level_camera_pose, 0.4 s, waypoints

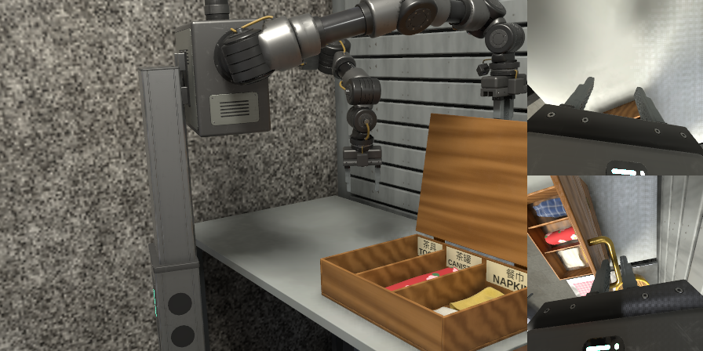R 578 223 1503, 0 100 0, 87 0 50, 19. L 272 426 1777, 1 99 10, 99 0 -14, 72. Base. Camera 639, -1 21 98, 100 6 0
R645556626500600500587500550019 L568607694501599510599500486072 B500500500

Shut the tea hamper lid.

R645558626500600500587500550019
